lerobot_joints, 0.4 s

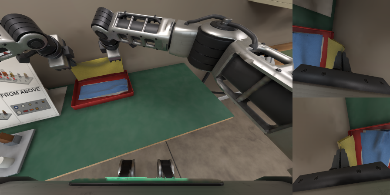R joints 91 -11 -89 59 59 -70 -32, 579 154 145, 59 17 -79, -76 -23 -61, 2. L joints 89 68 -87 112 57 -75 -25, 523 340 143, 59 17 -79, 76 22 61, 2. Torso joints 340. Base. Head 0 52. Camera 115 0 407, 62 0 -79, 0 -100 0
{"right_j1.pos": 91.4, "right_j2.pos": -11.1, "right_j3.pos": -88.8, "right_j4.pos": 58.7, "right_j5.pos": 59.2, "right_j6.pos": -69.8, "right_j7.pos": -31.6, "right_grip.pos": 2, "left_j1.pos": 89.5, "left_j2.pos": 67.8, "left_j3.pos": -86.7, "left_j4.pos": 112.2, "left_j5.pos": 57.2, "left_j6.pos": -74.9, "left_j7.pos": -25.3, "left_grip.pos": 2, "t1.pos": 340.5, "forward.pos": 0.0, "left.pos": 0.0, "turn_left.pos": 0.0, "pan.pos": 0.0, "tilt.pos": 51.9}

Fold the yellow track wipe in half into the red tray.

{"right_j1.pos": 90.3, "right_j2.pos": -11.2, "right_j3.pos": -89.4, "right_j4.pos": 58.1, "right_j5.pos": 58.0, "right_j6.pos": -68.2, "right_j7.pos": -31.3, "right_grip.pos": 0, "left_j1.pos": 88.2, "left_j2.pos": 67.8, "left_j3.pos": -87.1, "left_j4.pos": 111.8, "left_j5.pos": 55.6, "left_j6.pos": -73.2, "left_j7.pos": -24.7, "left_grip.pos": 0, "t1.pos": 340.5, "forward.pos": 0.0, "left.pos": 0.1, "turn_left.pos": 0.0, "pan.pos": 0.0, "tilt.pos": 51.9}
